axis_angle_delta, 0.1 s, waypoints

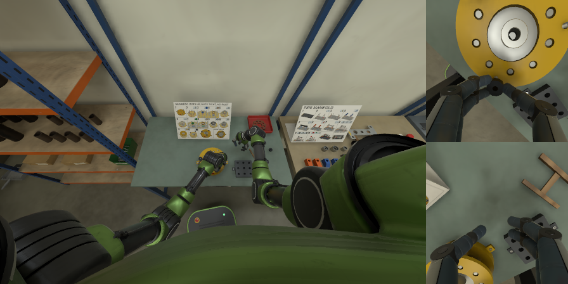R 537 -291 918, 0 0 -100, -66 -75 0, 34, tips 0 -26 145, 12 25 146, -12 25 147. L 411 -113 924, -3 4 -100, 56 -83 -5, 16, tips 0 16 144, 12 -17 146, -12 -17 146. Base. Head -11 60. Camera 99 -14 1828, 49 -9 -87, -19 -98 0

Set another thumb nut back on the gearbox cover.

right position: -0.1 0.1 0.0; gripper: 3.4; thumb: 0.0 0.0 -0.1; index: 0.0 0.0 0.0; middle: 0.0 0.0 0.0
left position: 0.0 0.1 0.0; gripper: 0.1; thumb: 0.0 -3.0 -1.6; index: 0.0 2.8 -1.4; middle: 0.0 2.8 -1.4
base: 0.0 0.0 0.0
head: 0.4 0.0
